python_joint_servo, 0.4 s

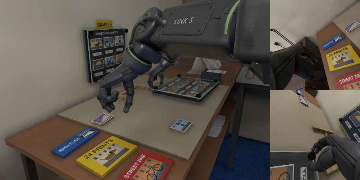R joints 93 72 -120 102 87 -27 -5, 496 -325 60, -2 -1 -100, 83 55 -2, 32, tips 12 17 104, 20 61 105, 5 62 105, -8 34 53, -18 33 48. L joints 98 81 -99 129 60 -64 56, 462 299 201, 0 0 -100, -100 0 0, 25, tips 12 -20 104, 20 -58 106, 5 -59 105, -8 -34 55, -18 -33 50. Torso joints 724. Base. Camera 288 700 394, 29 -90 -32, -95 -30 -2
right.servo_j([1.619, 1.265, -2.098, 1.788, 1.527, -0.473, -0.086])
right.gripper.move(0.032)
right.move_thumb(0.012, 0.017, 0.104)
right.move_index(0.020, 0.061, 0.105)
right.move_middle(0.005, 0.062, 0.105)
right.move_ring(-0.008, 0.034, 0.053)
right.move_little(-0.018, 0.033, 0.048)
left.servo_j([1.707, 1.413, -1.736, 2.255, 1.043, -1.124, 0.972])
left.gripper.move(0.025)
left.move_thumb(0.012, -0.020, 0.104)
left.move_index(0.020, -0.058, 0.106)
left.move_middle(0.005, -0.059, 0.105)
left.move_ring(-0.008, -0.034, 0.055)
left.move_little(-0.018, -0.033, 0.050)
torso.move(0.724)
base.move(0.000, 0.000, 0.000)

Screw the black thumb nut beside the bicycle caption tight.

right.servo_j([1.408, 1.118, -1.814, 1.411, 2.261, -0.971, -1.439])
right.gripper.move(0.029)
right.move_thumb(0.012, 0.020, 0.104)
right.move_index(0.020, 0.059, 0.105)
right.move_middle(0.005, 0.060, 0.105)
right.move_ring(-0.008, 0.034, 0.055)
right.move_little(-0.018, 0.032, 0.050)
left.servo_j([1.706, 1.412, -1.736, 2.254, 1.043, -1.123, 0.972])
